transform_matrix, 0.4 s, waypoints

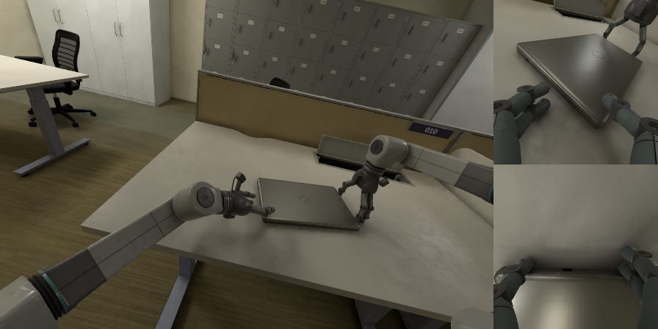R 394 -755 18, 2 4 -100, -88 48 1, 112, tips 0 -65 146, 12 64 147, -12 64 146. L 536 -435 34, -2 -91 -41, -96 -9 26, 66, tips 0 43 146, 12 -40 147, -12 -40 147. Camera 240 -63 454, 62 -59 -52, -59 -79 18
right matrix: -0.482 -0.876 0.016 0.394 -0.875 0.483 0.040 -0.755 -0.043 0.005 -0.999 0.018; gripper: 0.112; thumb: 0.000 -0.065 0.146; index: 0.012 0.064 0.147; middle: -0.012 0.064 0.146
left matrix: 0.277 -0.961 -0.022 0.536 -0.400 -0.094 -0.912 -0.435 0.874 0.261 -0.410 0.034; gripper: 0.066; thumb: 0.000 0.043 0.146; index: 0.012 -0.040 0.147; middle: -0.012 -0.040 0.147

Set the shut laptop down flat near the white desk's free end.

right matrix: -0.445 -0.895 0.022 0.405 -0.894 0.445 0.050 -0.747 -0.055 0.002 -0.998 0.017; thumb: 0.000 -0.066 0.146; middle: -0.012 0.063 0.146
left matrix: 0.277 -0.961 -0.022 0.534 -0.400 -0.094 -0.912 -0.438 0.874 0.262 -0.410 0.033; thumb: 0.000 0.042 0.146; index: 0.012 -0.041 0.147; middle: -0.012 -0.041 0.147
